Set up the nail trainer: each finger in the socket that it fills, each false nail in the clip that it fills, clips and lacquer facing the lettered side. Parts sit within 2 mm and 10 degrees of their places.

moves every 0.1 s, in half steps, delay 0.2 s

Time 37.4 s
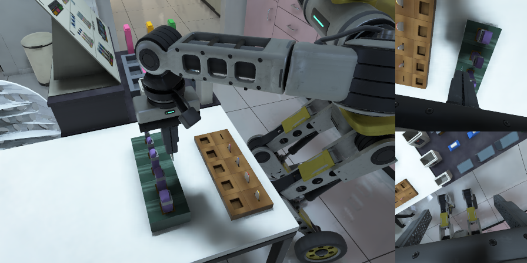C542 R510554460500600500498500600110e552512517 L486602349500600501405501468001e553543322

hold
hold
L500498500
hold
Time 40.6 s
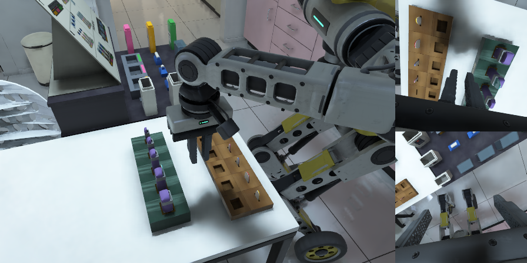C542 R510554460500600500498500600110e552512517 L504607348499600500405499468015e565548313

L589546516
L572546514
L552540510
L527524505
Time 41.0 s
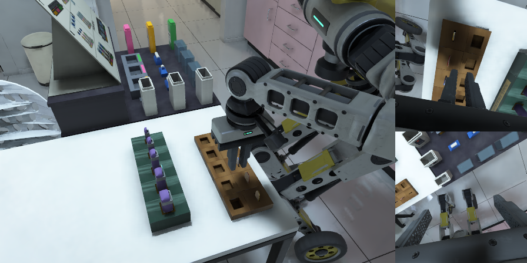C542 R510554460500600500498500600110e552512517 L524617352499600500405499468015e578557306

hold
L500500500
hold
hold
L498510499
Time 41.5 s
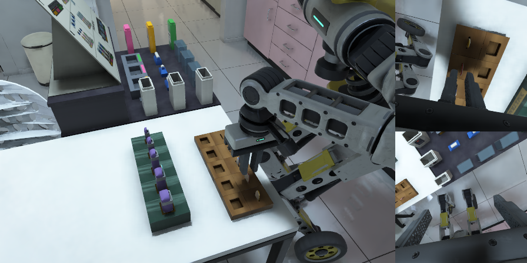C542 R510554460500600500498500600110e552512517 L529621353500600500405500468015e583561305

L499518497
L501518498
L500512500
L500506500
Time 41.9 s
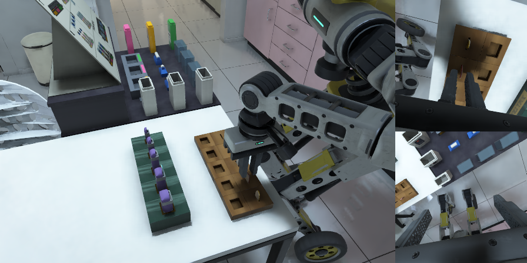C542 R510554460500600500498500600110e552512517 L529624353500600500405500468015e582561305

hold
hold
L500502500500500500485
hold
L500500500
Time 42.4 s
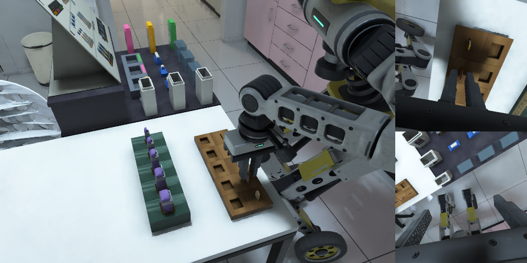C542 R510554460500600500498500600110e552512517 L529625353500600500405500468015e582561305

hold
hold
hold
L500474500
L495448497
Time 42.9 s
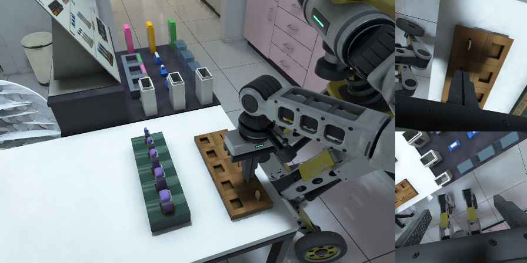C542 R510554460500600500498500600110e552512517 L529625353500600500405500468001e582562305

L469442486
L441450470
L422458463
L417466460
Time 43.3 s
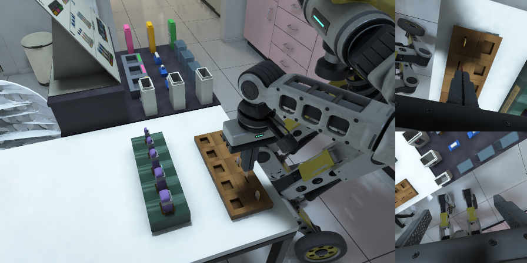C542 R510554460500600500498500600110e552512517 L526616351500600500405500468001e582560305

L414472458
L414476458
L414478458
L416484457
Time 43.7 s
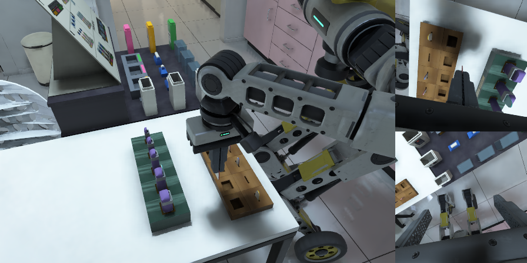C542 R510554460500600500498500600110e552512517 L508608342500600500405501468001e572554309

L429494464
L448504474
L474506486
L491504495
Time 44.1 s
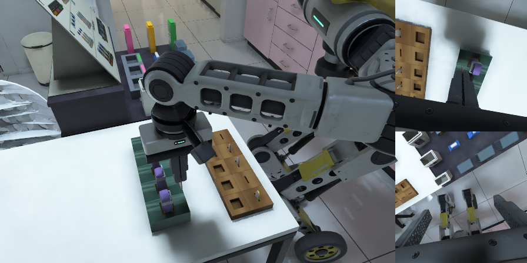C542 R510554460500600500498500600110e552512517 L490605334501600501405501468001e560551315

hold
hold
L500506500
L500514500501500498500
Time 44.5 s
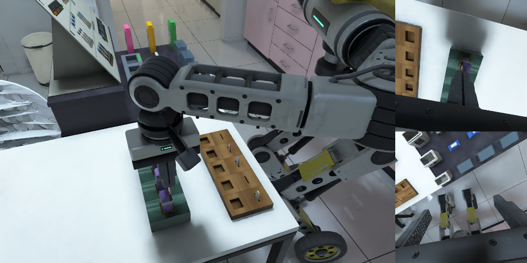C542 R510554460500600500498500600110e552512517 L487606332500600500405500468001e557551317

L498518499
L497518501
L500520500
L500522500
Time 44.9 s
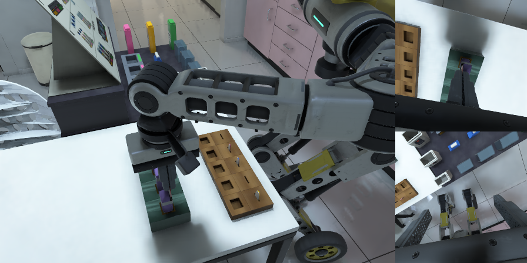C542 R510554460500600500498500600110e552512517 L487608332501600501405501468001e557552317

L500514500
hold
hold
L500502500500500500514
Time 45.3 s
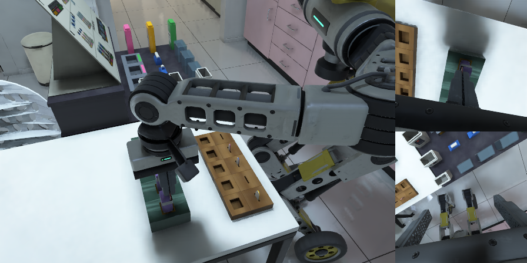C542 R510554460500600500498500600110e552512517 L486612332501600500405501468001e556553317

L500500500
hold
hold
hold
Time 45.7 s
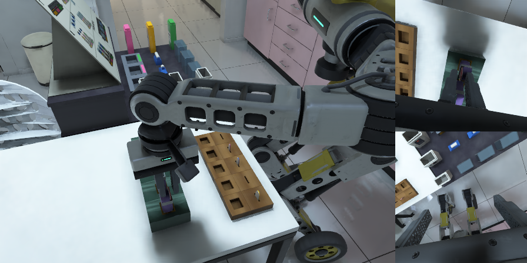C542 R510554460500600500498500600110e552512517 L486612332501600500405501468015e556553317

hold
L500472500e504486502
L506448501499500502500e509476500
L539462508
L575496513
L592518516
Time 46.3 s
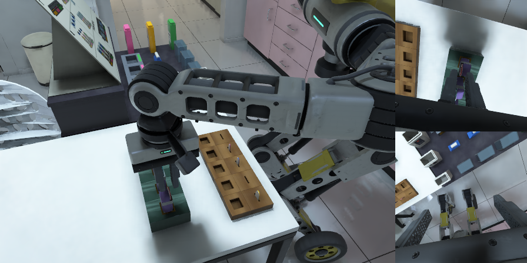C542 R510554460500600500498500600110e552512517 L487606332500600500405500468015e557550317

L597528518
L597534518
L595538517
L593542516
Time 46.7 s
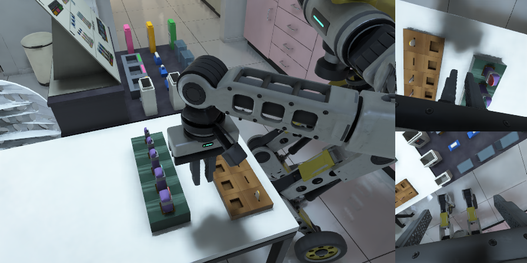C542 R510554460500600500498500600110e552512517 L505608336500600500405500468015e573555309

L590542515
L573542512
L552536510
L527522505
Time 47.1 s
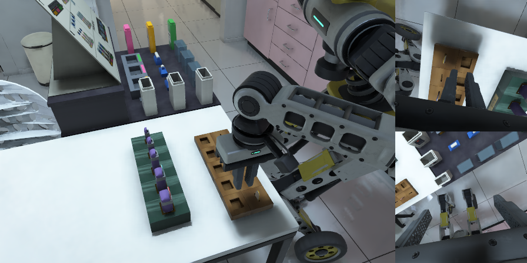C542 R510554460500600500498500600110e552512517 L526617339499600500405499468015e589565304

hold
hold
hold
L500510500
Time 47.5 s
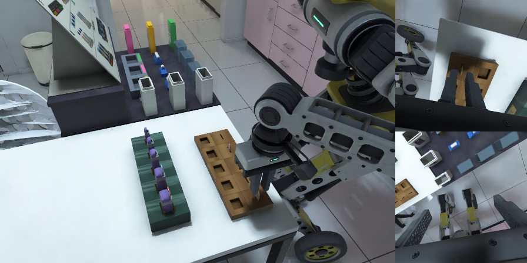C542 R510554460500600500498500600110e552512517 L533622341500600500405500468015e595569304

L500518500
L500516500
L500512500
hold
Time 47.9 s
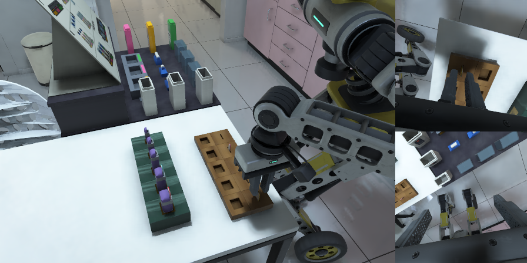C542 R510554460500600500498500600110e552512517 L533624341500600500405500468015e595569304

hold
L498500499500500500485
hold
L500500500
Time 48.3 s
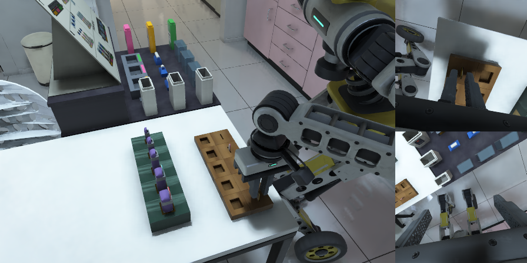C542 R510554460500600500498500600110e552512517 L533625341500600500405500468015e595569304

hold
hold
hold
L500474500
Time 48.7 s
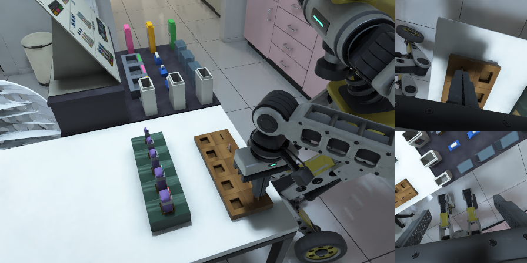C542 R510554460500600500498500600110e552512517 L533625340500600500405500468001e595569304

L495448502
L467442510
L436450518
L417458523e414440517
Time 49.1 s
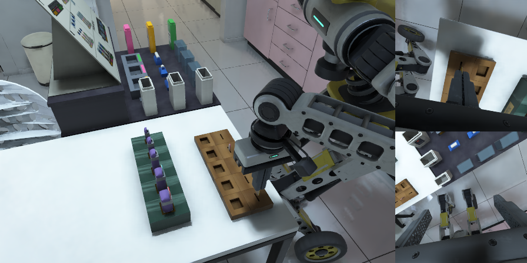C542 R510554460500600500498500600110e552512517 L532618341500600500405500468001e594568304

L413464526e414440524
L411466527e417446532
L408470527e421454537
L409472526e422462544
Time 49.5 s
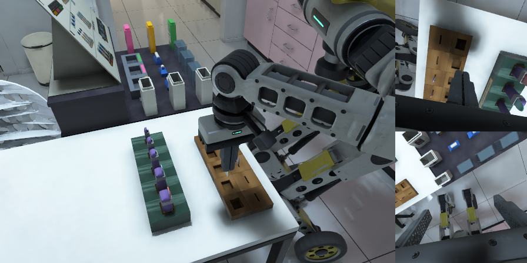C542 R510554460500600500498500600110e552512517 L516610345500600500405500468001e577556307

L408474527e424472548
L406476526e425476555
L409480526e430482558
L427492522e443492551
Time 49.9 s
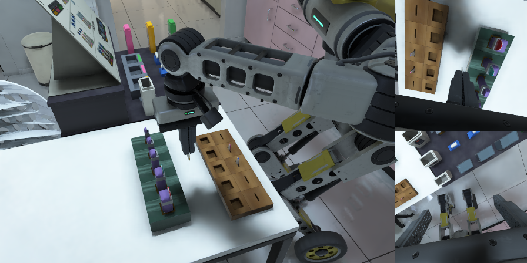C542 R510554460500600500498500600110e552512517 L493603352501600500405501468001e559548317

L446502516
L471504507
L490502501
hold
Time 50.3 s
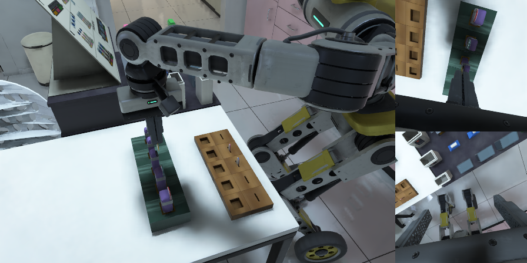C542 R510554460500600500498500600110e552512517 L478601357501600500405501468001e545545328

hold
L500506500
L500512500501500498500
L500516500
L498518499
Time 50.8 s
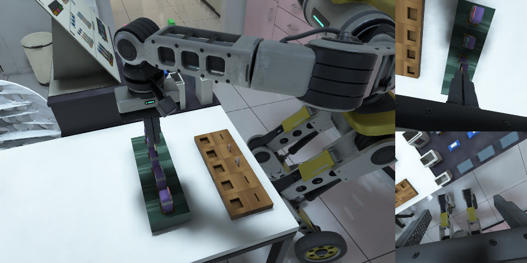C542 R510554460500600500498500600110e552512517 L478602357500600500405500468001e544546329

L500520500
L500522500
L500514500
hold
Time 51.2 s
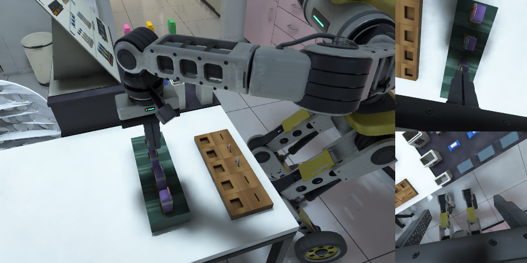C542 R510554460500600500498500600110e552512517 L478606357501600500405501468001e544548329

hold
L500502500500500500514
L500500500
hold
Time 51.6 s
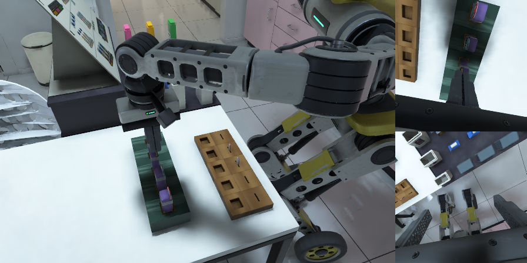C542 R510554460500600500498500600110e552512517 L478607357501600500405501468001e544548329

hold
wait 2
L500470500
L506446501499500502500
L541466508
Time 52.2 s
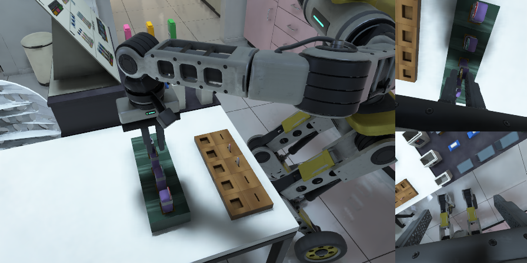C542 R510554460500600500498500600110e552512517 L478607356501600500405501468015e544548329

L579506513
L594530515e556504451
L597538518500500500500
L597544518
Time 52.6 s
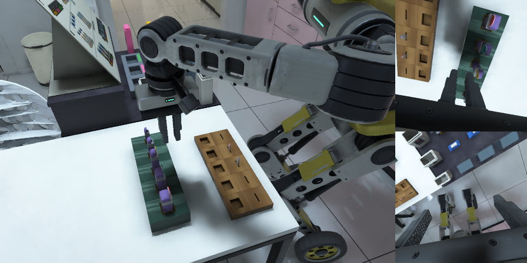C542 R510554460500600500498500600110e552512517 L489602359500600500405500468015e550546324

L595548517
L595550517
L591550517
L572548514
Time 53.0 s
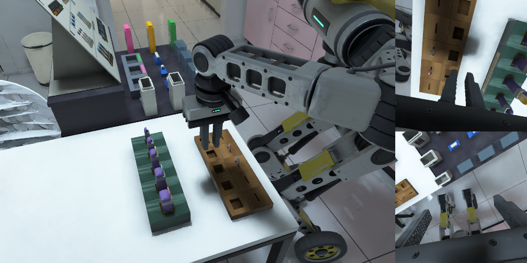C542 R510554460500600500498500600110e552512517 L510612363499600500405499468015e562550314

L552542510e519514490
L527526505
hold
L500500500
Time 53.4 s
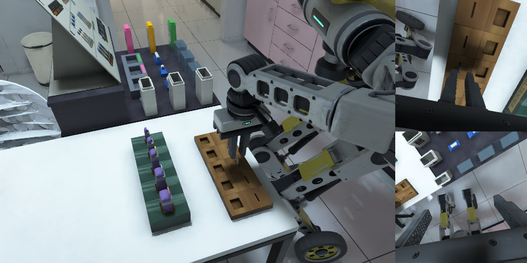C542 R510554460500600500498500600110e552512517 L525622365500600500405500468015e569555310

hold
L500500500
L500508500
L500516500
L500516500
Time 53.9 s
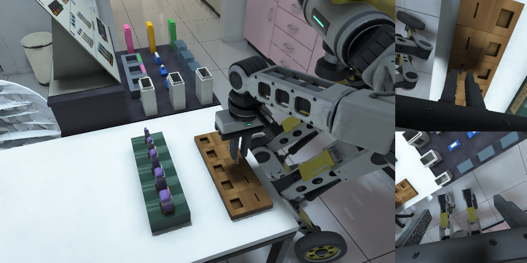C542 R510554460500600500498500600110e552512517 L525622365500600500405500468015e569555310

L500512500
L500506500
L500502500
hold
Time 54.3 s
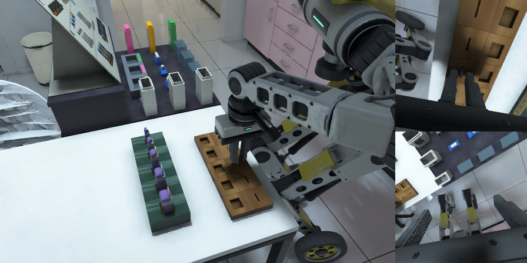C542 R510554460500600500498500600110e552512517 L525625365500600500405500468015e569556310

L500500500500500500485
hold
hold
hold
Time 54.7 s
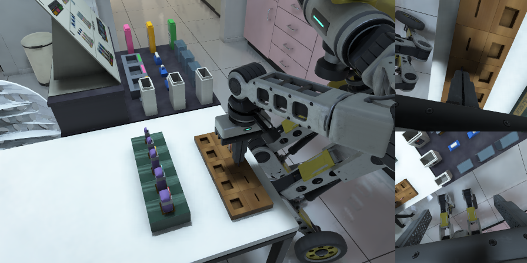C542 R510554460500600500498500600110e552512517 L525626365500600500405500468001e569556310

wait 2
L500470500
L493442501
L460440503
L423450504e452464531
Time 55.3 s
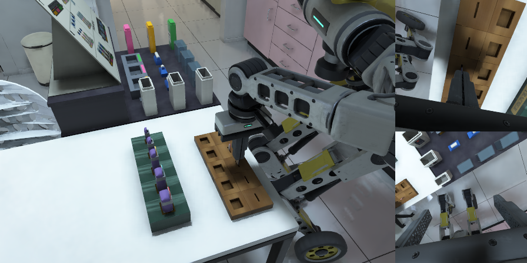C542 R510554460500600500498500600110e552512517 L524621365500600500405500468001e569556310

L406458506e443462538
L400462508e440470543
L399468507e438478548
L398470508e437484553
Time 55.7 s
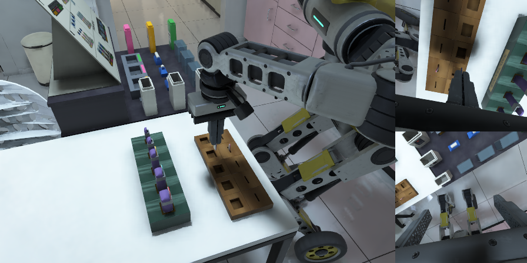C542 R510554460500600500498500600110e552512517 L508610366500600500405500468001e561549315

L398474508e439488558
L399480507
L414490503
L436500504
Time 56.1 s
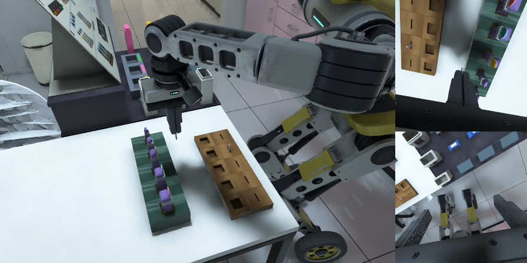C542 R510554460500600500498500600110e552512517 L485604368501600500405501468001e547545327

L465504502
hold
hold
hold
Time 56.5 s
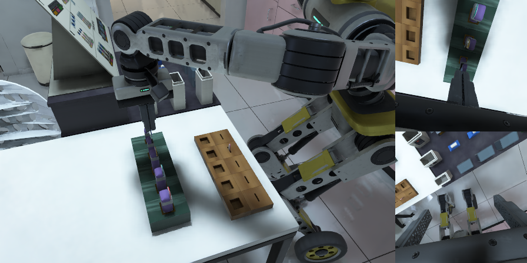C542 R510554460500600500498500600110e553512517 L473603369500600500405500468001e538546337

L500508500
L500514500501500498500
L500518500
L498518499
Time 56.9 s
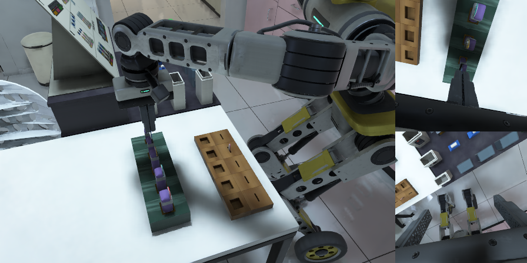C542 R510554460500600500498500600110e552512517 L474604369500600500405500468001e538546337

L498520499
L500522500
hold
L501504498
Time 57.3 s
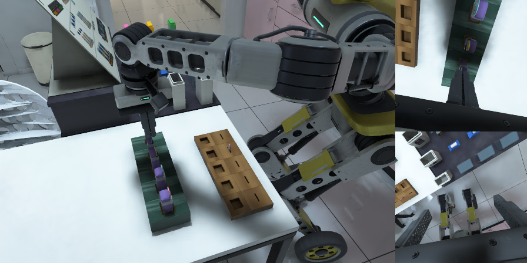C542 R510554460500600500498500600110e552512517 L473608369501600500405501468001e537548337

hold
hold
L500502500500500500514
L500500500
hold
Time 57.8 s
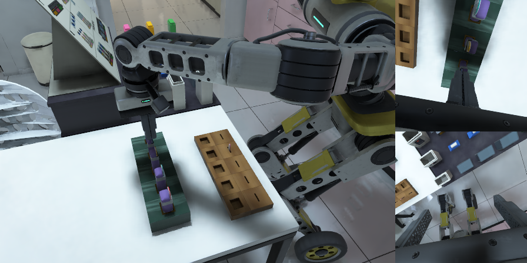C542 R510554460500600500498500600110e552512517 L473609369501600500405501468005e537549336

hold
hold
hold
L500470500
L506446501499500502500
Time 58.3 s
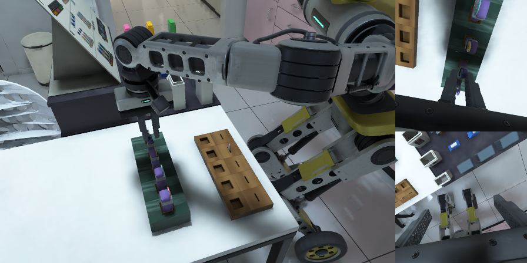C542 R510554460500600500498500600110e552512517 L473609369501600500405501468015e537549336

L541466508
L577502514e543484455
L593524516
L600534518
